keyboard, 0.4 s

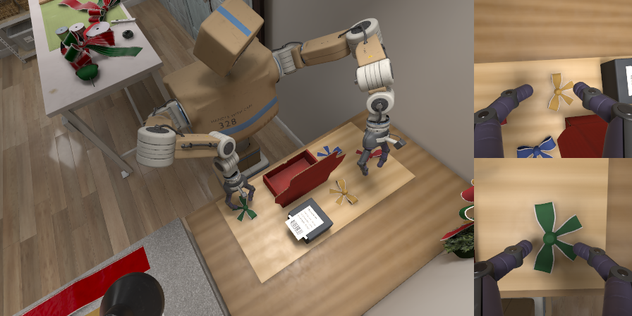R -83 876 324, 14 95 -27, -89 -1 -46, 49, tips 0 -33 146, 0 32 146. L 368 725 370, 12 89 -43, -87 -12 -47, 48, tips 0 33 146, 0 -32 147. Base. Camera 1827, -10 85 52, 99 12 0

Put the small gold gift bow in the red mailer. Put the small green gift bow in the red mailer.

R> f1 x1 L> a25 f84 w2 i10 e6 j3 x1
